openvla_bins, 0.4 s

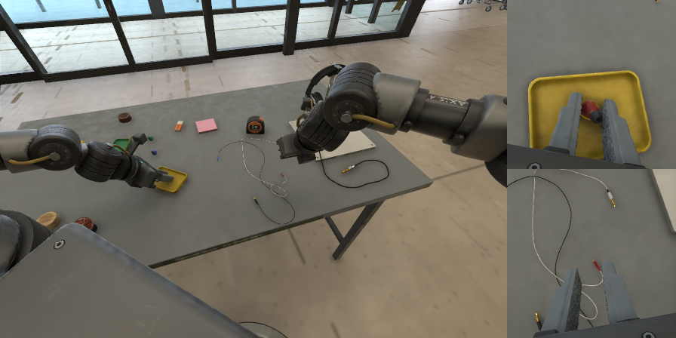R 102 -43 608, -15 17 97, 96 -20 18, 22. L -276 23 688, 38 19 91, 78 46 -42, 20. Base. Camera 1363, 0 -68 -73

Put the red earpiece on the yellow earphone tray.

128 128 128 128 128 128 51 128 129 128 128 129 129 79 128 128 128
